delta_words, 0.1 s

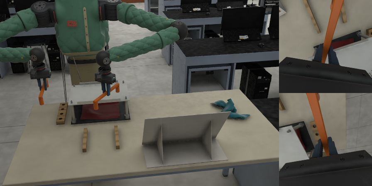R -592 792 1623, 0 100 0, -99 0 -14, 17. L -207 790 1540, 0 100 -1, -89 0 46, 17. Base. Camera 1029, -1 46 89, 100 2 0

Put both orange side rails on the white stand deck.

R right 33 away 21 tipaway 0 close 17 L right 21 away 54 ccw 10 close 17 B500500500
